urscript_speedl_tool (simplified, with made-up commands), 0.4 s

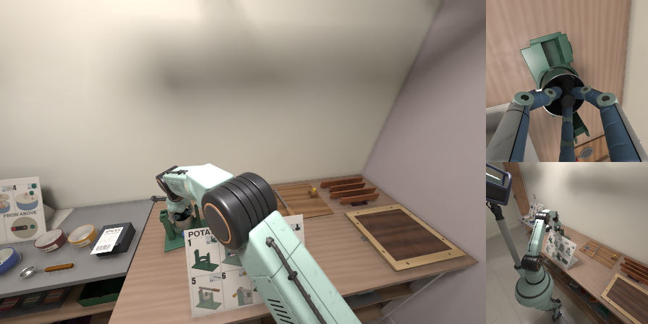R -273 575 495, -14 95 26, 48 -17 86, 17, tips 0 -18 146, 14 8 146, -14 9 146. Base. Camera 731, 0 53 85, 100 0 0

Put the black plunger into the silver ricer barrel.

speedl(in_tool([0.000, 0.000, 0.002, 0.00, 0.00, 0.00]), a=5)
rq_move(210)
set_thumb([0.000, -0.043, 0.017])
set_index([0.039, 0.019, 0.016])
set_middle([-0.051, 0.032, 0.027])
set_base([0.000, 0.000, 0.000])
